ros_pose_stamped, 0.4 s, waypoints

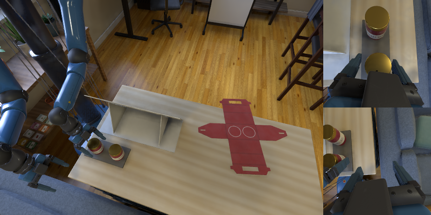R 580 -309 114, 41 26 -88, 53 -85 0, 88. L 538 -128 47, 50 16 -85, 31 -95 0, 88. Base. Camera 1003 -126 847, -41 39 -82, 71 71 -2
right_pose: {position: {x: 0.5796, y: -0.3089, z: 0.1141}, orientation: {x: -0.931, y: -0.268, z: -0.239, w: 0.069}}
right_gripper: {position: 0.0880}
left_pose: {position: {x: 0.5382, y: -0.1279, z: 0.0468}, orientation: {x: -0.950, y: -0.149, z: -0.272, w: 0.043}}
left_gripper: {position: 0.0879}
base: {forward: 0.0000, left: 0.0000, turn_left: 0.000}

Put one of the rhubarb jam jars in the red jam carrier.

right_pose: {position: {x: 0.5793, y: -0.3089, z: 0.1144}, orientation: {x: -0.931, y: -0.268, z: -0.239, w: 0.069}}
left_pose: {position: {x: 0.5400, y: -0.1274, z: 0.0441}, orientation: {x: -0.950, y: -0.145, z: -0.272, w: 0.042}}
left_gripper: {position: 0.0363}
base: {forward: -0.0001, left: 0.0001, turn_left: 0.000}
